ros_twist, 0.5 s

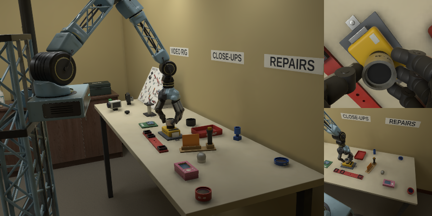R 573 310 91, -1 0 -100, 87 -49 -1, 45, tips 0 -33 176, 30 27 177, 0 35 178, -30 26 177. Base. Camera 308 -1366 564, 13 96 -23, 99 -15 -6

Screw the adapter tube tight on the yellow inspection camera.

twist: {linear: {x: 0.003, y: -0.001, z: -0.002}, angular: {x: 0.00, y: -0.01, z: -1.82}}
gripper: {position: 0.030}
thumb: {thumb_x: 0.000, thumb_y: 0.000, thumb_z: 0.000}
index: {index_x: 0.000, index_y: 0.000, index_z: 0.000}
middle: {middle_x: 0.000, middle_y: -0.004, middle_z: -0.002}
ring: {ring_x: 0.000, ring_y: 0.000, ring_z: 0.000}
cmd_vel: {linear: {x: 0.000, y: 0.000}, angular: {z: 0.000}}
